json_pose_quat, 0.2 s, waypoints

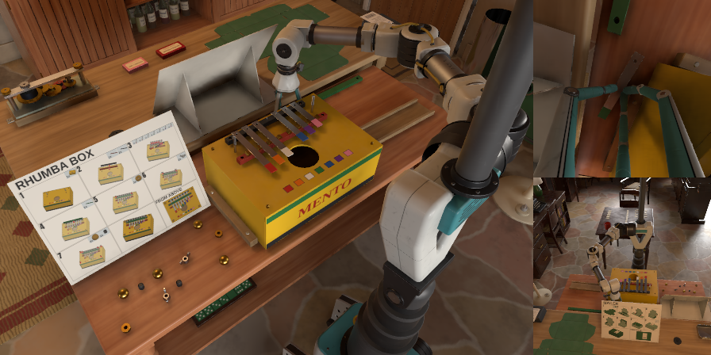R 665 -225 794, 1 0 -100, -95 30 -1, 8, tips 0 -17 199, 6 5 199, -1 5 198. Base. Camera -116 549 1759, 49 -44 -76, -66 -75 0
{"arm": {"position": [0.665, -0.225, 0.794], "rotation": [0.002, -0.593, 0.805, -0.002], "gripper": 0.008, "thumb": [0.000, -0.017, 0.199], "index": [0.006, 0.005, 0.199], "middle": [-0.001, 0.005, 0.198]}, "base": [0.000, 0.000, 0.000]}

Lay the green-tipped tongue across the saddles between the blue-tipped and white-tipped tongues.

{"arm": {"position": [0.666, -0.225, 0.861], "gripper": 0.014, "thumb": [0.000, 0.002, 0.192], "index": [-0.015, -0.009, 0.187], "middle": [0.018, -0.011, 0.187]}}
